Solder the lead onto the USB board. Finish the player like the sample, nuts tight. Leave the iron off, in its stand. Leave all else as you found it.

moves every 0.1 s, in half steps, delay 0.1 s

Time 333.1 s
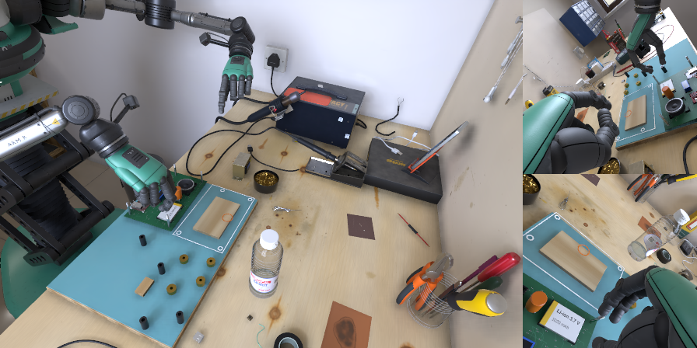C540 R452621356500600500594500466023t515528625i524566625m506566625r490541564l478539557e354593327 L486601428498594465505535594000t532422595i529390621m506459564r490463559l478463554e424566516

R474522437r500500502
R486536464498502501500l500500502
R495534489r500499501l500500501
hold
hold
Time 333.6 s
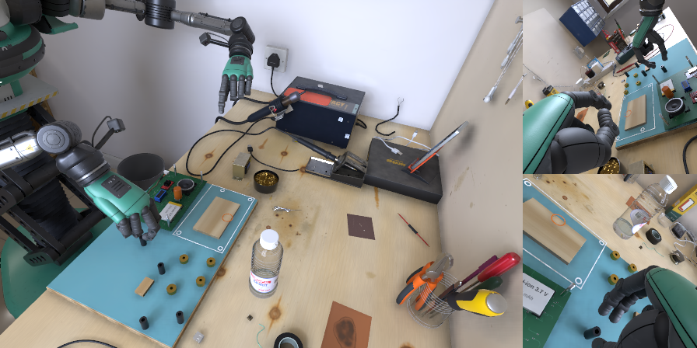C540 R449627347500600500593500464023t515528625i524566625m506566625r490540566l479539560e348594324 L486601428498594465505535594000t532422595i529390621m506459564r490463559l478463554e424566516

R500500500
hold
R499508498
R498518499
R498526499
R498526501
R498520501
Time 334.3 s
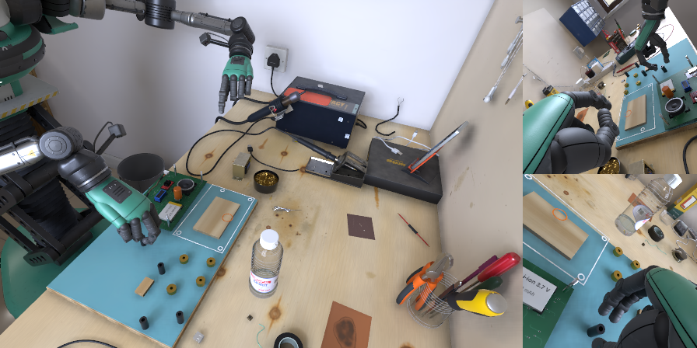C540 R449630347500600500593500464023t515528625i524566625m506566625r490540566l479539560e346595324 L486601428498594465505535594000t532422595i529390621m506459564r490463559l478463554e424566516

hold
hold
hold
Rt500505500i500497500m500496500
Rt500507500i500495500m500495500
R500500500m500495500
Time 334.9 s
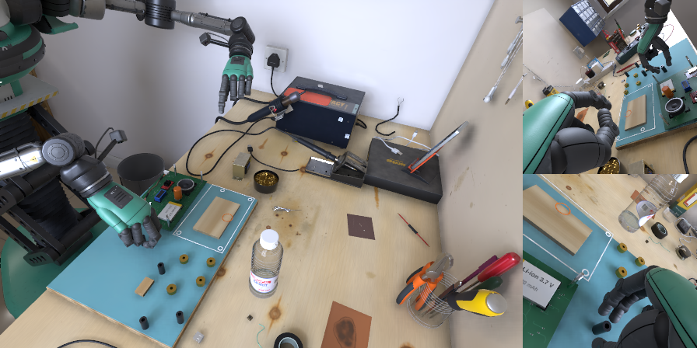C540 R448632347500600500593500464022t515529625i524565625m506565625r490540566l479539560e346596324 L486601428498594465505535594000t532422595i529390621m506459564r490463559l478463554e424566516

Rt500506500i500495500m500495500
Rt500506500i500495500m500495500
Rt500506500i500495500m500495500
Rt500506500i500495500m500494500
Rt500504499i499499500m500499500
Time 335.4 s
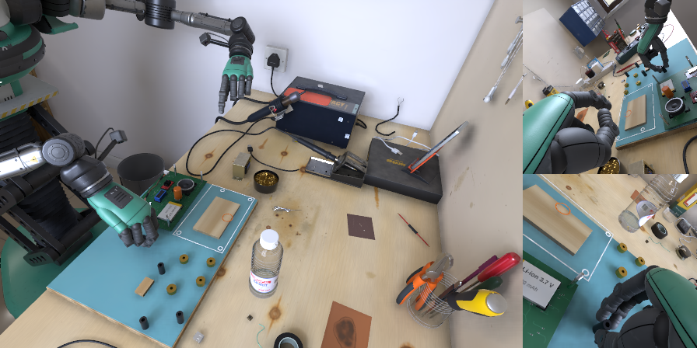C540 R448633347500600500593500464005t515537625i524557626m506557626r490540566l479539560e346596325 L486601428498594465505535594000t532422595i529390621m506459564r490463559l478463554e424566516

Rt501509497i499498499m500498498r500500499l500500499
Rt501513495i499497498m499496497r500500497l501500497
Rt501511496i499495498
Rr500500497l501501497
Rt500508497r500500497l501500497
